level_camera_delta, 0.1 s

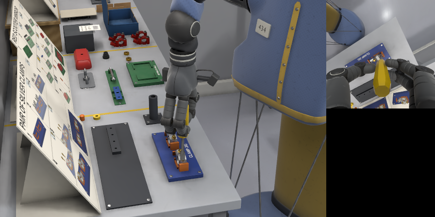R 37 678 1111, 1 100 0, -38 0 -93, 19, tips 0 -22 158, 15 19 160, -15 20 160. Base. Camera 813, -1 49 87, 100 2 0

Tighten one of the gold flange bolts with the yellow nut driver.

R499501500500487500504t500497500i500503500m500503500 B500500500
